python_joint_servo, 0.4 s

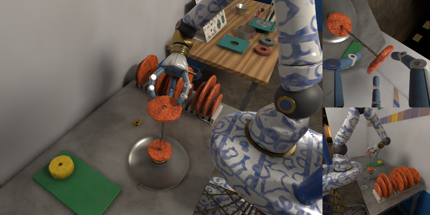R joints 24 26 15 119 45 73 -144, 388 120 318, -23 80 -55, -15 52 84, 80, tips 0 -48 146, 41 24 146, -41 24 146. Torso joints 591. Base. Camera 173 558 767, 33 -62 -71, -85 -53 7
arm.servo_j([0.425, 0.461, 0.256, 2.077, 0.786, 1.280, -2.518])
arm.gripper.move(0.080)
arm.move_thumb(0.000, -0.048, 0.146)
arm.move_index(0.041, 0.024, 0.146)
arm.move_middle(-0.041, 0.024, 0.146)
torso.move(0.591)
base.move(0.000, 0.000, 0.000)

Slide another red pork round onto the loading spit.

arm.servo_j([0.330, 0.312, 0.249, 2.113, 0.688, 1.145, -2.357])
arm.move_index(0.042, 0.023, 0.146)
arm.move_middle(-0.042, 0.024, 0.146)
